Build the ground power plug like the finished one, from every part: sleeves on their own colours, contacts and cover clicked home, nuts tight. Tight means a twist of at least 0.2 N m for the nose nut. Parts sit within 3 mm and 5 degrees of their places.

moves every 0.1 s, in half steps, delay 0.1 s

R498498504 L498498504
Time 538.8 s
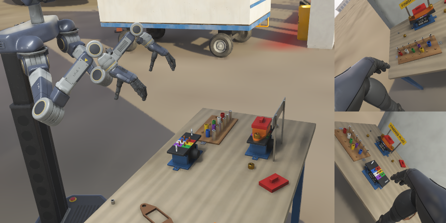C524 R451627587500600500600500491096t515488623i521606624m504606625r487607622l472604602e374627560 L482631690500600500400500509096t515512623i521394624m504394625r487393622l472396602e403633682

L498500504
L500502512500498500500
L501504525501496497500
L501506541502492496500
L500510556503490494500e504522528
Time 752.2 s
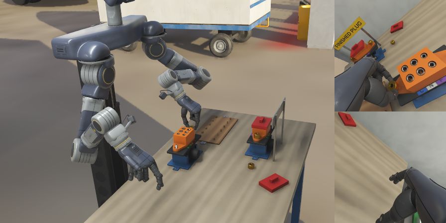C524 R469665491500600500589500454095t515492624i523602626m506602626r490540566l479539559e407664544 L513674602500600500411500547010t515471624i516437625m506455562r490457556l478458551e530644679

L498504501e506494499
Le503498501
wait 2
L499500503t502491498i501509498
L499502503t500497499i500503499
Lt500501500i500499500
L499504503t500502500i500498500
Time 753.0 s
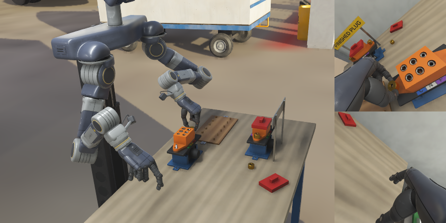C524 R469665491500600500589500454095t515492624i523602626m506602626r490540566l479539559e407664544 L513675602500600500412500547011t516472624i515437625m506455562r490457556l478458551e530643679

L497504504t500503500i500497500
L499502498t500504500i500496500
L505500475t500504500i500495500m500501505r500502504l500500503
L513498459m500502507l500501503
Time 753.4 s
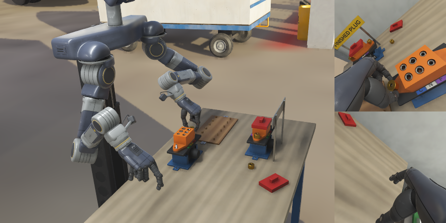C524 R469665491500600500589500454095t515492624i523602626m506602626r490540566l479539559e407664544 L513675602500600500411500546016t516475624i515433625m506455562r490457556l478458551e530643679

L513498486m500501508r500502506l501502506
L513500525t499499500i500499500m500500506l500501503
L521500543m500500504r500500504l500500503
L524500546t493497500r500500502l500500502
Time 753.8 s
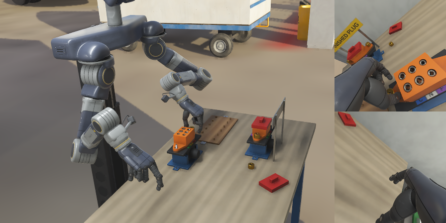C524 R469665490500600500589500454095t515492624i523602626m506602626r490540566l479539559e407664544 L516675599499600500412499547022t520480625i515429625m506457571r490459562l478460556e530643678

L491500548t491492499m500500502r500500502
L452500539t495491499r500500502e497500508
L453498505t500498500l501500501
L471498470t502501500
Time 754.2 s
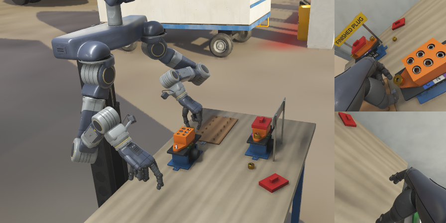C524 R469665491500600500589500454095t515492624i523602626m506602626r490540566l479539559e407664544 L515675608500600500411500546020t513477624i515429625m506457574r490459565l478460558e529641687

L474500459
L472500460l500501501
L507500462i501508499
L549500468
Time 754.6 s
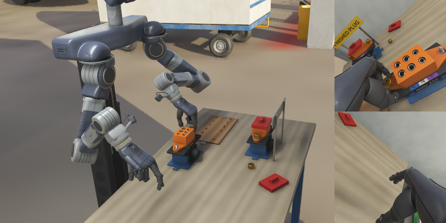C524 R469665491500600500589500454095t515492624i523602626m506602626r490540566l479539559e407664544 L509675602500600500411500546022t515477624i515423626m507457574r490459566l479460559e527648674

L547500500i500501500
L527498531
L522498542i500499500
L523500544t493498500e503468562
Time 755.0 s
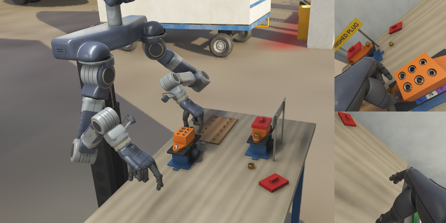C524 R469665491500600500589500454095t515492624i523602626m506602626r490540566l479539559e407664544 L516675599499600500412499547022t521480625i515429625m507457574r490459566l478461560e528646679

L490500546t491492499
L452500539t495491499
L453500505t500498499
L472500472t502500500
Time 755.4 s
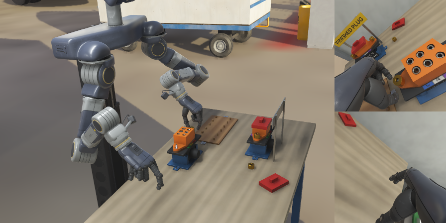C524 R469665491500600500589500454095t515492624i523602626m506602626r490540566l479539559e407664544 L515676607500600500411500547020t514478624i515429625m507457574r490459566l478461560e527642687

L474500459t502501500i500501500
L472500460i501505500
L507500462i501508500
L549498468
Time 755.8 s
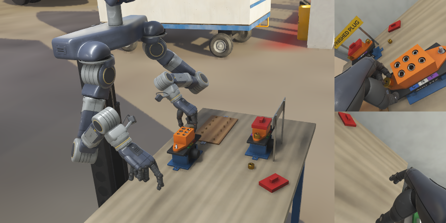C524 R469665491500600500589500454095t515492624i523602626m506602626r490540566l479539559e407664544 L508676601500600500411500546021t515477624i515426626m507457574r490459566l478461560e525649676

L547498500i500501500
L526500532i500499500e508476550
L522500542t498500500e507472560
L523500544t493498500
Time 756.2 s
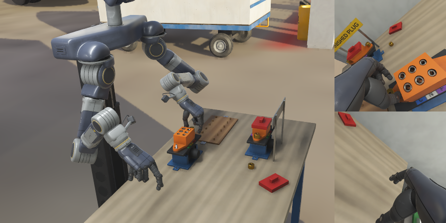C524 R469665491500600500589500454095t515492624i523602626m506602626r490540566l479539559e407664544 L516676599499600500412499547021t521479624i515430626m507457574r490459566l478461560e526647679

L491500548t491493500
L453500540t494491499
L453500505t499498500
L471500470t502500500
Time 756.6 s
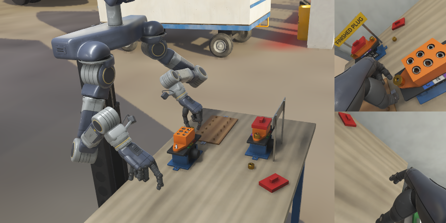C524 R469665491500600500589500454095t515492624i523602626m506602626r490540566l479539559e407664544 L513676608500600500411500546019t513477625i515429626m507457574r490459566l478461560e525644688

L474500459
L473500462500502500500i501505499
L507500462i501508499
L549498468
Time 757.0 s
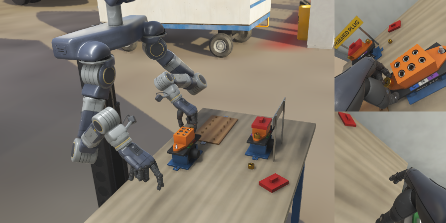C524 R469665491500600500589500454095t515492624i523602626m506602626r490540566l479539559e407664544 L508676601500600500411500547021t515477625i515426626m507457574r490459566l478461560e523651677

L546500498i500501500
L526500532i500499500
L523500544t498500500e507474560
L524500546t492499499e506470558
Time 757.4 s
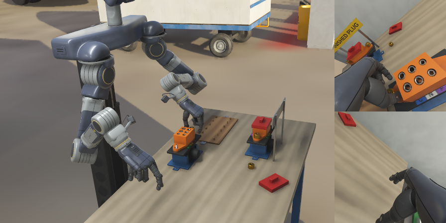C524 R469665491500600500589500454095t515492624i523602626m506602626r490540566l479539559e407664544 L516676599500600500412500547021t522479625i515430625m507457574r490459566l478461560e523649680

L490500546t490493499e497482542
L451500539t495491498
L453498505t500498500
L472498472t502500500
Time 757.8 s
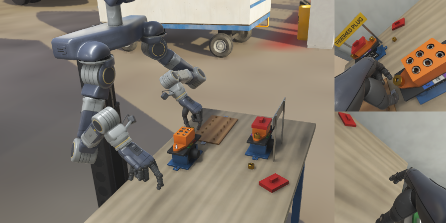C524 R469665491500600500589500454095t515492624i523602626m506602626r490540566l479539559e407664544 L513676608500600500412500547019t513477624i515429625m507457574r490459566l478461560e523646688

L474500459
L472500460
L507500462i501508499
L549500468
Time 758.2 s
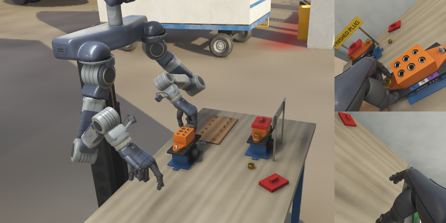C524 R469665491500600500589500454095t515492624i523602626m506602626r490540566l479539559e407664544 L508676601500600500412500547021t515477624i515426626m507457574r490459566l478461560e521653677

L546500498i500501500
L526500532i500499500
L523500544
L530500543t493498500
